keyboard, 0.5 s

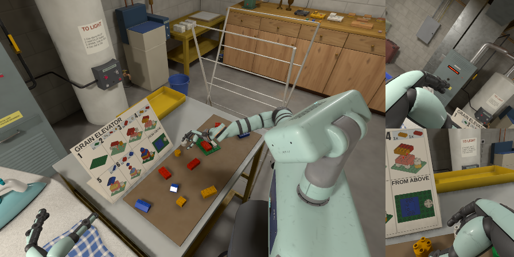R -48 829 789, -70 63 -33, -43 0 90, 31, tips 13 9 105, 13 69 106, 5 37 63. L -240 397 193, 7 13 99, 100 -3 -7, 81, tips 13 10 103, 18 -89 104, 3 -89 105. Base. Camera 893, -1 68 74, 100 1 0

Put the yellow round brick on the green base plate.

R> a3 f2 s2
